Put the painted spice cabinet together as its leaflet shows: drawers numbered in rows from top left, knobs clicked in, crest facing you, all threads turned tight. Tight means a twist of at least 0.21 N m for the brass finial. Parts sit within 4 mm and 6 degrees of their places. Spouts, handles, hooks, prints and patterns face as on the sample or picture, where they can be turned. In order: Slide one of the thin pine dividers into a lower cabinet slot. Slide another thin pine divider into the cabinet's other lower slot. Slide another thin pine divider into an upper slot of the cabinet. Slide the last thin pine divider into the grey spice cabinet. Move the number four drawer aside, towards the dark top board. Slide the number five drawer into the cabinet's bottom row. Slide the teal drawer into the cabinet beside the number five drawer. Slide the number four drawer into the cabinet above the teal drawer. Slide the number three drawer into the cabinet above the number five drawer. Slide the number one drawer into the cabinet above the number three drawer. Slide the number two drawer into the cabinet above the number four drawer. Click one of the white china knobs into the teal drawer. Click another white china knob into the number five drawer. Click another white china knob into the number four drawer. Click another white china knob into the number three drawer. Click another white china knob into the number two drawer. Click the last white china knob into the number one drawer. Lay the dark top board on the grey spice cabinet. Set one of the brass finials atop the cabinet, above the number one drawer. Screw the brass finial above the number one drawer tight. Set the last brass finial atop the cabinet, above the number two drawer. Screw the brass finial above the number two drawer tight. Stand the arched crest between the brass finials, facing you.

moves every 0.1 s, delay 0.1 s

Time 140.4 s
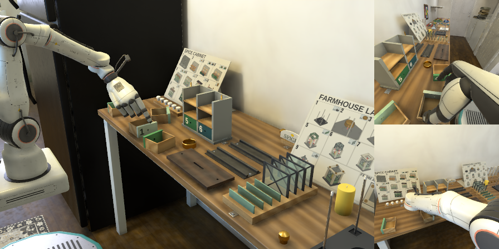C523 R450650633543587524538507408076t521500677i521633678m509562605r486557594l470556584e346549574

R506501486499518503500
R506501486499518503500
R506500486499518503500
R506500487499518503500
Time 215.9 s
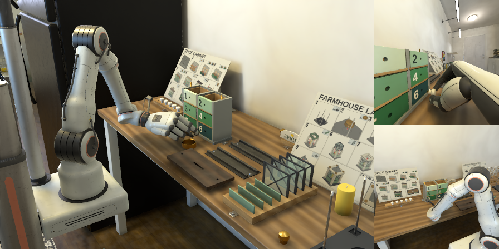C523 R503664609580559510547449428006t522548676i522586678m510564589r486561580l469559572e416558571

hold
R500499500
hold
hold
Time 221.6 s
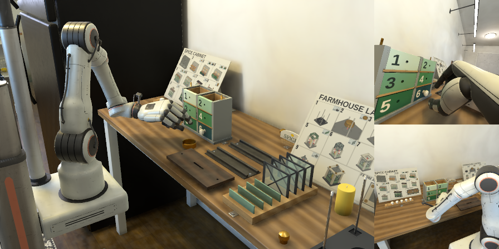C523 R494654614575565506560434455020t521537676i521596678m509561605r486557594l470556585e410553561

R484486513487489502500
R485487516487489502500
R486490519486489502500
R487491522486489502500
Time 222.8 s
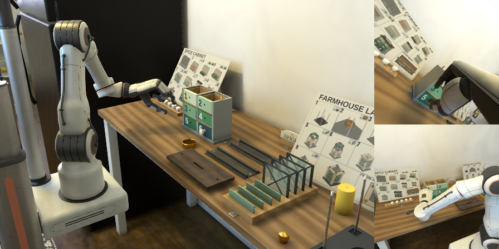C523 R476647650568573495570437533021t521537676i521596678m509561605r486557594l470556585e405552559

R492504547487488503500
R492504547487488503500
R492504547488488502500
R492504547488488502500
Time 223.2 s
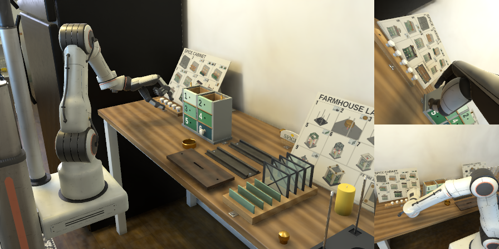C523 R474649668567574489566448554021t521537676i521596678m509561605r486557594l470556585e406557570

R492504547488488503500
R492504548487488503500
R492504548487488502500
R492504548488488502500
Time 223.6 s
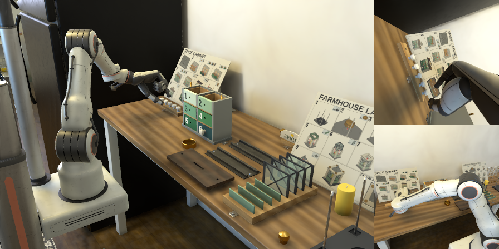C523 R470651692566573484556467576021t521537676i521596678m509561605r486557594l470556585e406563582

R492504547488488503500
R492504546488488503500
R493504544489489502500
R493503541490490502500
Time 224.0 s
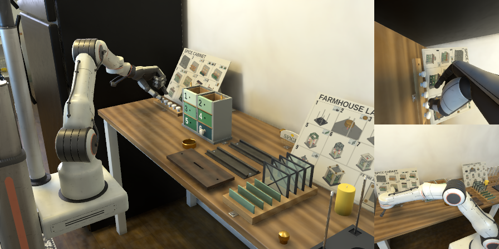C523 R467653710566572479544485588021t521537676i521596678m509561605r486557594l470556585e407575596

R494503535492491502500
R497501520496495501500
R500500506
hold
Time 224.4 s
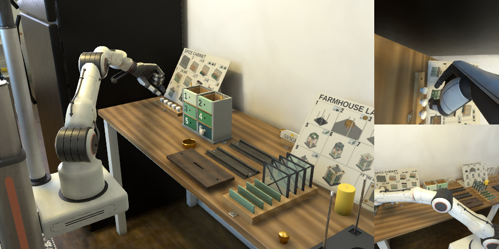C523 R464655727567570476533501595021t521537676i521596678m509561605r486557594l470556585e407589607

hold
R500507498
R500514498
R500515499
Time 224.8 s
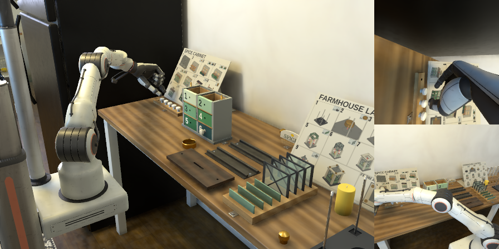C523 R464655727567570477532500595021t521537676i521596678m509561605r486557594l470556585e408589607

R500511499
R500510498
R500509498
R500505499
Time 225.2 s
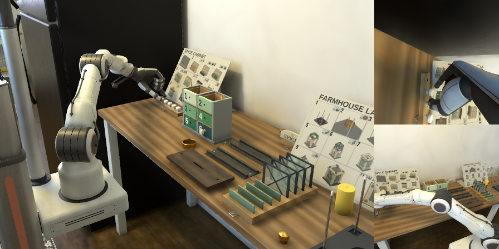C523 R464662727567570477532500595021t521537676i521596678m509561605r486557594l470556585e408590608

hold
hold
hold
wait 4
Rt500505500i500495500
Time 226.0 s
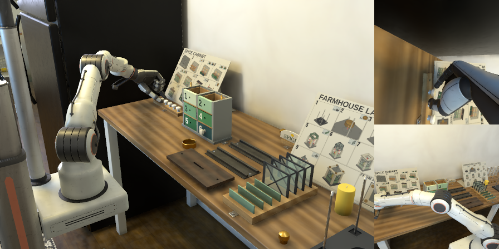C523 R464664727567570477532500595021t521537676i521596678m509561605r486557594l470556585e408590608

Rt500510500i501490500
Rt500511500i501489500
Rt500501500i500498500
Rt501506498i501494498m500500498r500501498l501500498
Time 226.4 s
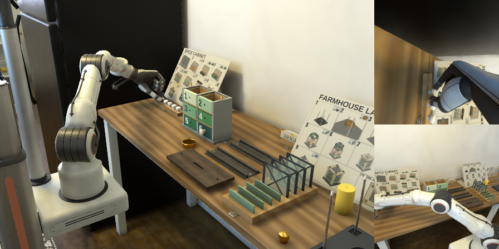C523 R464664727567570477532500595007t521546677i522587678m509562605r486557594l470556585e408590608

Rt502512496i502488496m500499495r500500496l501501496
Rt501517495i502484495r500500496
Rm500500495r500500496l501501496
R499498498t501515496m500500495r500500496l501501497
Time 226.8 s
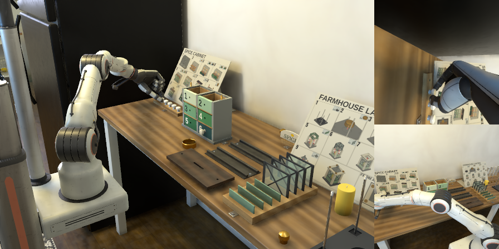C523 R464664727567570477532500595005t521547676i522585677m509561601r486557590l470556581e408590608

Rt502515496r500500496l500501497
Rm500500496r500501496l500500497
R500499499m500500496r500501496l500501497
hold
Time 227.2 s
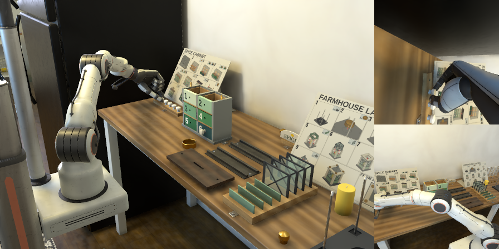C523 R464664727567570477532500595005t521548676i522585677m509562595r486558585l470557577e408590608

R500492499m500500496r499501496l500501497
R500480499
R499469500503502500500m500501497r499502498l500501497
R496467502508505500500
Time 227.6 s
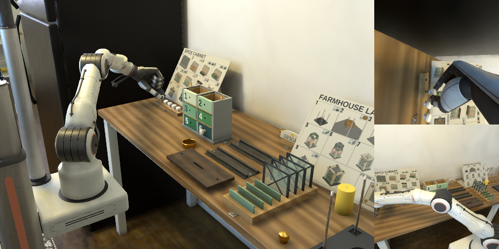C523 R464658727567570477533499595005t521548676i522585677m510562591r486559581l469559573e408589608

R494470502512508499500m500502499r500502499
R494473501514510498500
R496480495514511498500
R497486486514512497500
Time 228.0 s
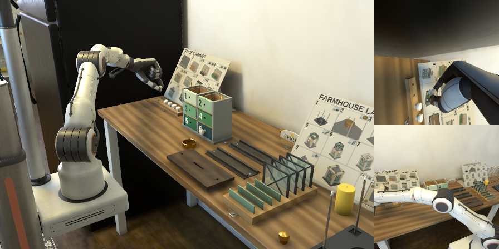C523 R462647728566573482544482588006t521548676i522585677m510564589r486560580l469559572e406587606

R498492477514511497500
R499495472515511498500
R501498467514511498500
R502501464514512498500
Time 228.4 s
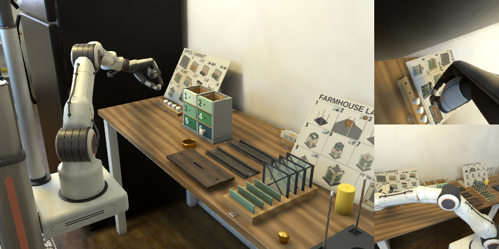C523 R461643719566575489557461573006t521548676i522585677m510564589r486560580l469559572e403579600

R502503461514512498500
R502504459514512498500
R502505458513512498500
R503506457513512498500
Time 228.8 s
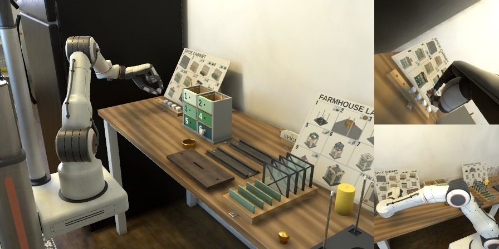C523 R462645703566575495565445552006t521548676i522585677m510564589r486560580l469559572e402570591

R503506457514512498500
R502506458514513499500
R502506457513513499500
R503506457513513498500
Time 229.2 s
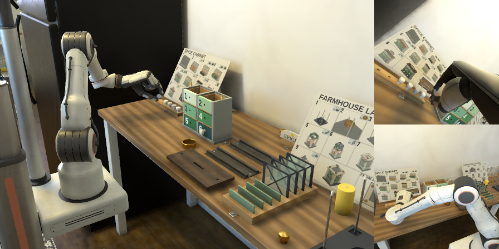C523 R463647686568574501571434526006t521548676i522585677m510564589r486560580l469559572e401565584

R504506458514513498500
R505507460513512498500
R507507461513512499500
R509508461514513499500
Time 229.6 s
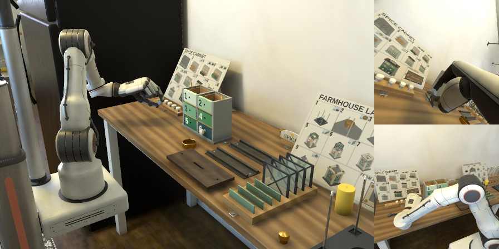C523 R464649671570571505571430503006t521548676i522585677m510564589r486561580l469559572e400562580

R511509462514513498500
R512510465514512498500
R515511467514513499500
R517511470514513499500
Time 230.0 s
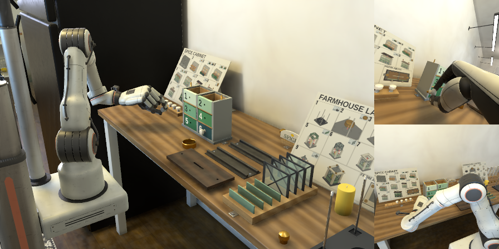C523 R469654653574567510567431472006t521548676i522585677m510564589r486560580l469559572e401561579

R520512472514512498500
R523512473514512498500
R525513475514512499500
R525513477514512499500
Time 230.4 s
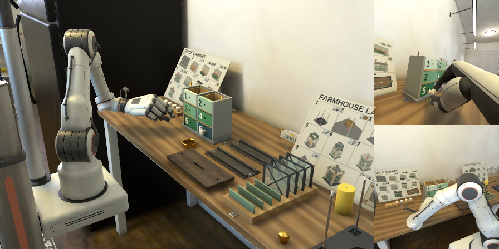C523 R478659642577563511558439446006t521548676i522585677m510564589r486560580l469559572e405562581

R524512479513511499500
R523509484511509499500
R520506491507506499500
R514502500
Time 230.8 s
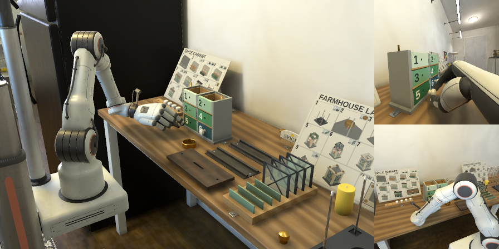C523 R489664634580559511547450428006t521548676i522585677m510564589r486561580l469559572e410565583

R507500503
R502499501
hold
hold
R501499499501501500500
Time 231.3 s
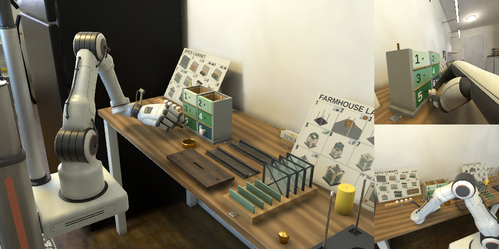C523 R492664635580559511546450427006t521548676i522585677m510564589r486561580l469559572e412566585

R502500501501502500500
R503501502
R503500502500501500500
R504499501500501499500
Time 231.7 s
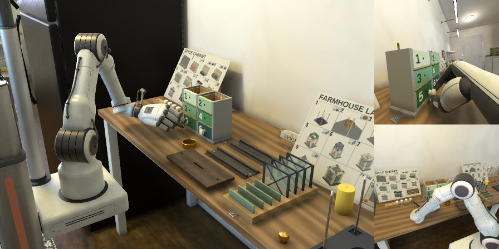C523 R493664636580559510545451426006t521548676i522585677m510564589r486561580l469559572e413567586

R504499501
R503500501
R503499501
R504499501
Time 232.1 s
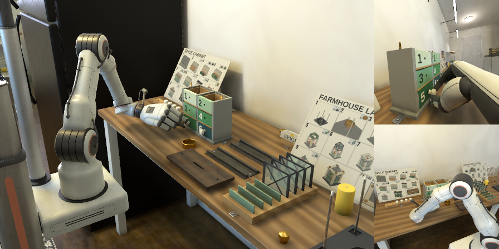C523 R494664636581558509544450425006t521548676i522585677m510564589r486561580l469559572e413568587

R504499501
R503499501
R503499501
R503499501
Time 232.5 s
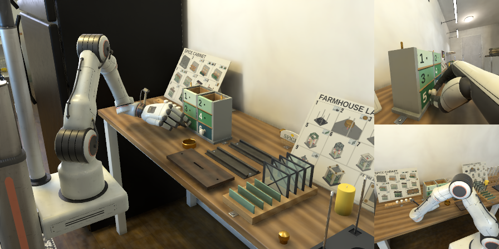C523 R496664637581558509544450425006t521548676i522585677m510564589r486561580l469559572e414568587

R503499501
R500499499
hold
hold
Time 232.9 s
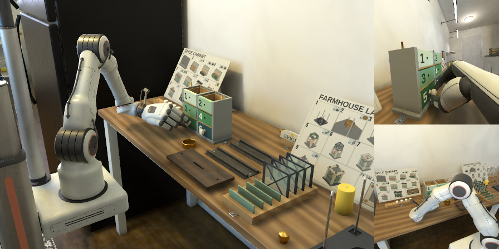C523 R496664637581558509544450425006t521548676i522585677m510564589r486561580l469559572e414568588

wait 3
Rt501508498i501493498
Rt500499500i500499500
Ri500501500
Rt500499500i500502500
Rt500498500i500502500
Ri500503500
Rt501492500i500507500m500498504r500500504l501498505
Ri499506500m500497506r500498505l500498505
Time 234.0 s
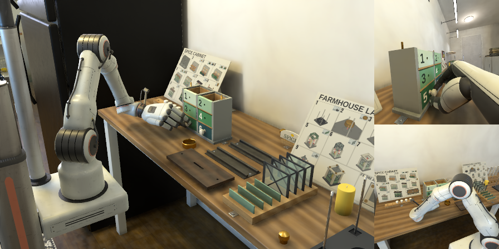C523 R496664637581558509544450425011t520544676i522589678m510564589r486561580l469559572e414568587

Ri499505500m499499510r500496506l501498508
Rm499500507r500498507l501498506
Rr500499506l500500504
Rm500500503r500501505l500500502
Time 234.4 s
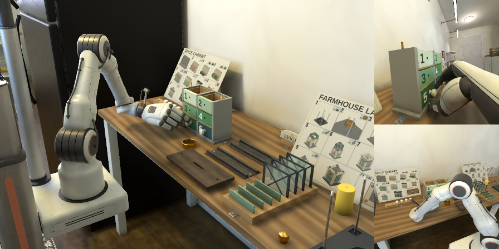C523 R496664637581558509544450425020t521537676i521596678m509561598r486557586l469557579e414568587

Rm500500503r500500503l500500502
Ri500499500m500500503r500500503
Rt500500501m500500503l501499502
R494499496m500500503
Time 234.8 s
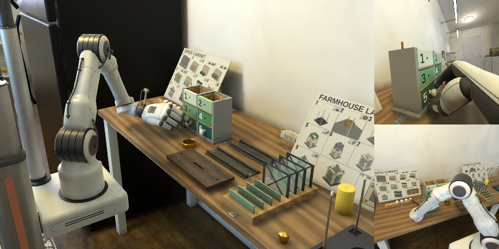C523 R496664637581558509544450425021t521537676i521597678m509561602r486557593l469556583e414568588

R483499489500500501500m500501503
R478496490496497501500
R483492499490493502500
R490490507486491503500
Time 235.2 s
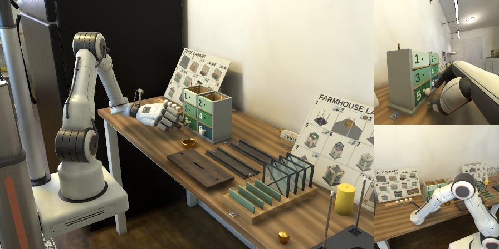C523 R489663635580559509547447429021t521537677i521596678m509561605r486557594l470555584e411566585

R492490509485490504500
R493489510485490503500
R493489511486490503500
R493490510486490503500
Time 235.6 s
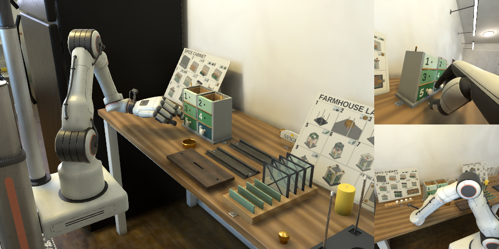C523 R486659639575565506559436451021t521537677i522596678m509562605r486557594l470555584e409563580

R493489510486489503500
R493489510486489503500
R493489510485489503500
R493490511485490503500
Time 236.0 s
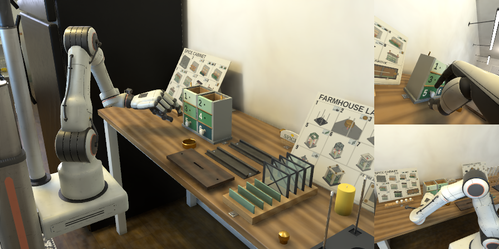C523 R483656643571570503568432472021t521537677i522596678m509562605r486557594l470555584e407559575

R493490511486490504500
R493490511486490504500
R493490512486489503500
R493491515486489503500
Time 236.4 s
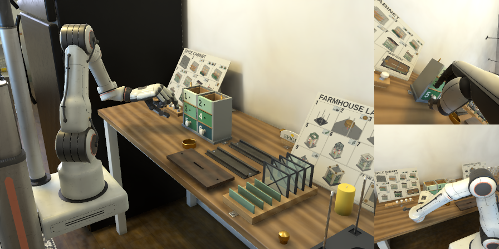C523 R479651649567574496574433503021t521537677i522596678m509562605r486557594l470555584e406556569

R493492516486490504500
R494494520486490504500
R494495523486489503500
R494497526487489503500
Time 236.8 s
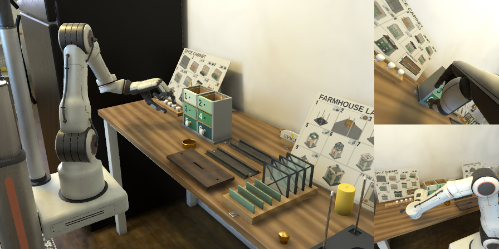C523 R476649657564576489575441529021t521537677i522596678m509562605r486557594l470555584e406555567

R494497531486489504500
R495500535486489504500
R495501538486489504500
R495503541486489504500
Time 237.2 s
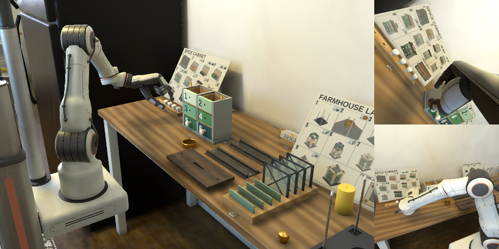C523 R474648669562576482573452550021t521537677i522596678m509562605r486557594l470555584e406558572

R496504544487489503500
R497506547487489503500
R497506547487489504500
R496506547487489504500
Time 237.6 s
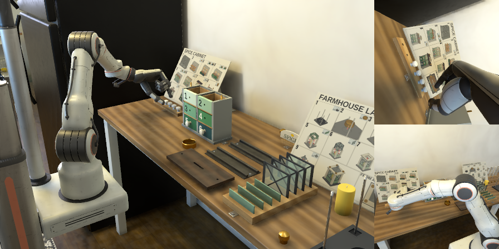C523 R472651690561574473564473571021t521537677i522596678m509562605r486557594l470555584e407565584

R496506547487489503500
R496506544488490503500
R497505541489490503500
R498504535491491503500
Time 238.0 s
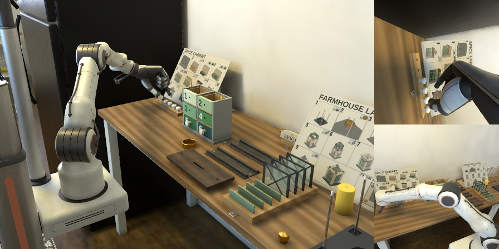C523 R470654710562571466554493584021t521537677i522596678m509562605r486557594l470555584e408579600

R499502522495495502500
R499500507
hold
hold
